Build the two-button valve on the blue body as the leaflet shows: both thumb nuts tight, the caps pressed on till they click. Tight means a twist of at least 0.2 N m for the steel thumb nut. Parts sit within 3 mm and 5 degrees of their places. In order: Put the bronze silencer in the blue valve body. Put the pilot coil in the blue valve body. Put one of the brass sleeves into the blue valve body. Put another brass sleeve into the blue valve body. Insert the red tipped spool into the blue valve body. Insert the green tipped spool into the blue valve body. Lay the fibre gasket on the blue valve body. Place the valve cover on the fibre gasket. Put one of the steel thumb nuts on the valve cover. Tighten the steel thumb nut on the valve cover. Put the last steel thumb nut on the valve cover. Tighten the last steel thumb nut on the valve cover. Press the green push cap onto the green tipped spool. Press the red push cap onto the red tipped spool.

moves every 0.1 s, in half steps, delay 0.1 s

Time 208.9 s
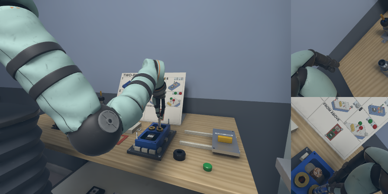C513 R512554401500600500539500592000t513532605i518540605m504545606e478531315 L340502473500600500460500408081t513510603i518411604m503410605e267463414

Rm500496498
hold
hold
R498498498500500498500
R498498498500500494500
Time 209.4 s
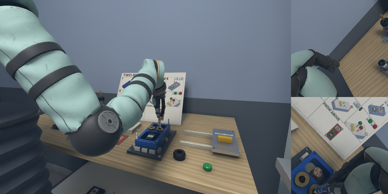C513 R512554401500600500539500592000t513532605i518540605m503545606e478531314 L340502473500600500460500408081t513510603i518411604m503410605e267462414

R498496498500500494500
R498496498500500494500
R498496498500500494500
R498498498500500494500
R498498500500500496500
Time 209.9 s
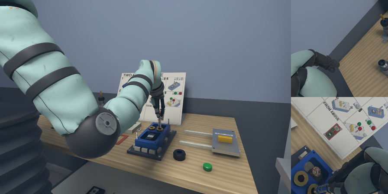C513 R512554401506600500539498592000t513532605i518540605m503545606e477532314 L340502473500600500460500408081t513510603i518411604m503410605e267462414

R500500500500500496500
R500506498
R498512496
R498518496
R500524498
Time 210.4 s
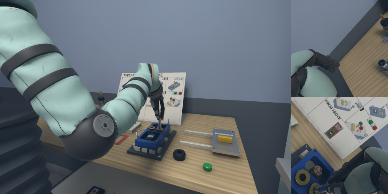C513 R512557401508600500539497592000t513532605i518540605m503545606e476533313 L340502473500600500460500408081t513510603i518411604m503410605e267463414

R500528498
R500528498
R500524498
R500516498
R498504498500500498500
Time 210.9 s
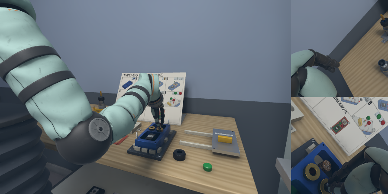C513 R512565401508600500539497592000t513532605i518540605m503545606e474534312 L340502473500600500460500408081t513510603i518411604m503410605e267463414

hold
hold
Rt500505498i499498499m500498499
Rt500502500i500499500m500499500
Rt500499500i500501500m500501500
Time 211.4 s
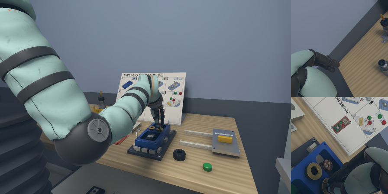C513 R512565401509600500539497592000t513532605i518540605m503545606e474534312 L340502473500600500460500408081t513510603i518411604m503410605e267463414

Rt500499500i500502501m500501500
Rt500498500i500502501m500502500
Rt500497500i500503501m500502500
Rt500495500i500507500m500505499
Rt500491499i500517500m501510498
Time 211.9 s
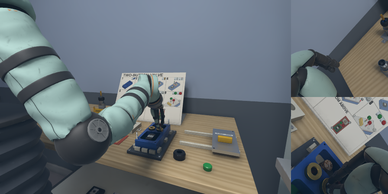C513 R512565401509600500539497592004t512529605i518542606m503549606e474534312 L340502473500600500460500408081t513510603i518411604m503410605e267463414

Rt500494499i500518498m500508499
Rt500497500i500509500m500504500
Ri500501500
Rm500499500
R500494498i500498500
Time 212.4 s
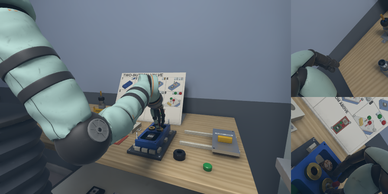C513 R512565401509600500539497592022t512522605i518557605m503556605e474534312 L340502473500600500460500408081t513510603i518411604m503410605e267463414

R500482498t500501500
R500468498
R496456502
R487452507500500502500
R464464524500500504500
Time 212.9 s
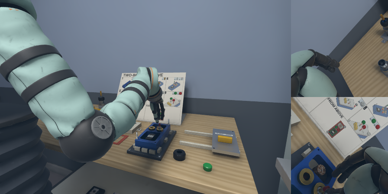C513 R511558402509600500539496592020t512523605i518556605m503556605e475533313 L340502473500600500460500408081t513510603i518411604m503410605e267463414

R439480542500500506500
R426488553500500506500
R424494555500500506500
R424496555500500506500e460514553
R424498553502500506500
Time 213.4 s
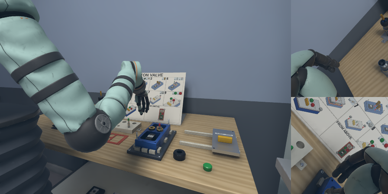C513 R494554415504600499539499592020t512523605i518556605m503556605e471536324 L340502473500600500460500408081t513510603i518411604m503410605e267463414

R431498547
R443500538500500504500
R462508525
R479516515502500502500
R487520507
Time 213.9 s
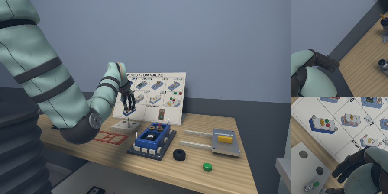C513 R478556426501600499539500592020t512523605i518556605m503556605e462537336 L340502473500600500460500408081t513510603i518411604m503410605e267462414

R496520500
R500512498
hold
hold
hold
R500510500
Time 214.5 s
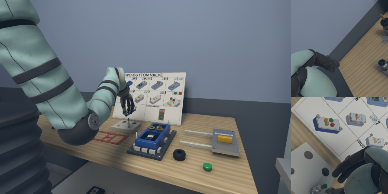C513 R477560427500600500539500592020t512523605i518556605m503556605e461538335 L340502473500600500460500408081t513510603i518411604m503410605e267462414

R500524502
R500528502
R502526500
R500522498
R500516498
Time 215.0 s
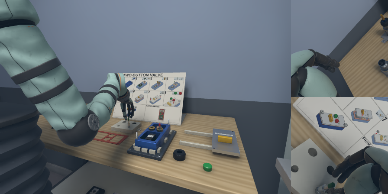C513 R477566428500600500539500592020t512523605i518556605m503556605e461538335 L340502473500600500460500408081t513510603i518411604m503410605e267462414

hold
hold
hold
Rt500506500i500496500m500495500
hold
Rt500506500i500495500m500495500
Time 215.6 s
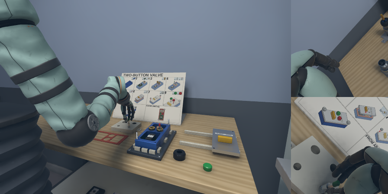C513 R477568428500600500539500592018t512524605i518555605m503555605e461538334 L340502473500600500460500408081t513510603i518411604m503410605e267462414

Rt500506500i500495500m500495500
Rt500506500i500495500m500495500
Rt500506500i500495500m500495500
Rt500505500i500495500m500495500
Rt500501499m500500499
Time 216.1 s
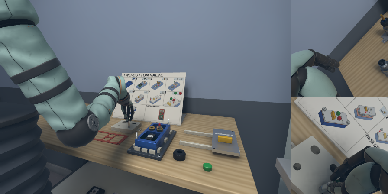C513 R477568428500600500539500592002t513533605i518547606m503547606e461538334 L340502473500600500460500408081t513510603i518411604m503410605e267462414

Rt500507498i499498499m500498499
Rt501510496i499497498m500497498
R500490498t501509497
R500474498t500506498i500498499
R500456496500498500500t500504499i500497499
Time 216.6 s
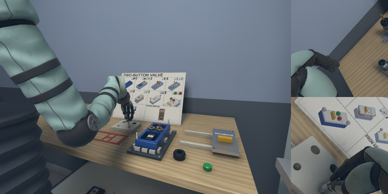C513 R477568428500600500539500592000t513535605i517546605m503547606e461538334 L340502473500600500460500408081t513510603i518411604m503410605e267462414

R500442498500496500500
R502428496500494500500t500505498
R506410494500488500500t500506498
R517416485500480500500
R532442470498472500500t500507498i500497499
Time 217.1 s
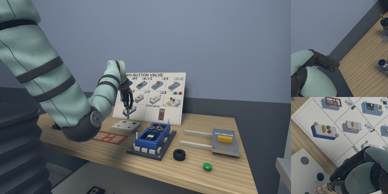C513 R477550428500600501534499594000t513535605i518546605m503547605e462537339 L340502473500600500460500408081t513510603i518411604m503410605e267462414

R545468461498466500500i500496499
R549486457500464502500
R551496455500464502500
R551498455500464500500t500507498
R549498455500464500500
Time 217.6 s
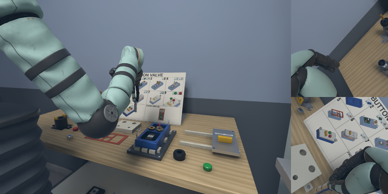C513 R488542418500600500503500600000t513536605i518544605m503547606e475532332 L340502473500600500460500408081t513510603i518411604m503410605e267462413

R547496457500464500500
R547502457500464500500
R545510459500466502500e523486482
R536524468500474502500
R519544481500486500500
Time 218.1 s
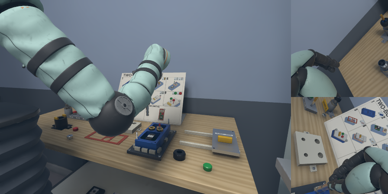C513 R501544407500600500469500595000t514537605i518544605m503547606e484527324 L340502473500600500460500408081t513510603i518411604m503410605e267462414

R507546490
R500534496
R498520498498500498500
hold
R500500498
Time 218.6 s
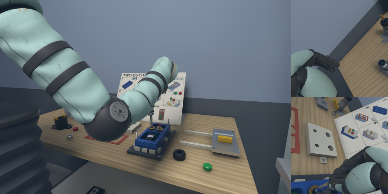C513 R504554404500600500463500593000t514537605i518544605m503547606e481529323 L340502473500600500460500408081t513510603i518411604m503410605e267462414

R500498498
hold
hold
R498496498502500498500
R498496498504500496500
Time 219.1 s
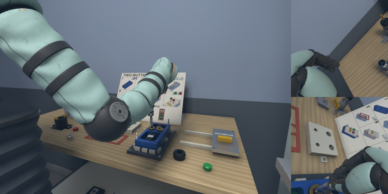C513 R504554404500600500463500593000t514537605i518544605m503547606e481529323 L340502473500600500460500408081t513510603i518411604m503410605e267462414

R498498496502500494500
R498500496502500494500
R498506498
R498514498
R498518498e486508505
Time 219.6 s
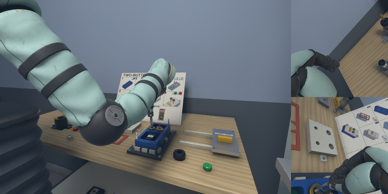C513 R504556404504600502463500593000t514537605i518544605m503547606e480531322 L340502473500600500460500408081t513510603i518411604m503410605e267462414

R500522498
R500528498
R500530498
R498524498
R498516498
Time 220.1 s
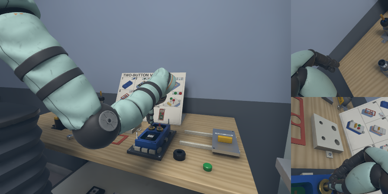C513 R504564404504600502463500593000t514537605i518544605m503547606e476533322 L340502473500600500460500408081t513510603i518411604m503410605e267462414

hold
hold
hold
Rt500505498i499499499m501498499
Rt500498499i500504500m500502499
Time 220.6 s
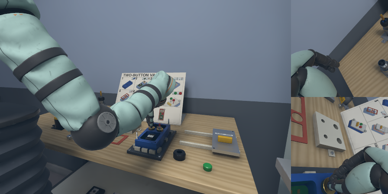C513 R504565404504600502463500593000t513536605i518544605m503547606e475533322 L340502473500600500460500408081t513510603i518411604m503410605e267463414

Rt499490500i500510501m500507500
Rt499488500i500511501m500508500
Rt499489500i500508500m501507500
R500498498t500494500m501503500
Rt500498500
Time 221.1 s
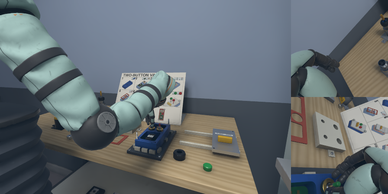C513 R504565404504600502463500593019t512524605i518555605m503556605e475533322 L340502473500600500460500408081t513510603i518411604m503410605e267462414

R500498498
R500490498
R500476498
R500464498500500502500
R500456498498500504500
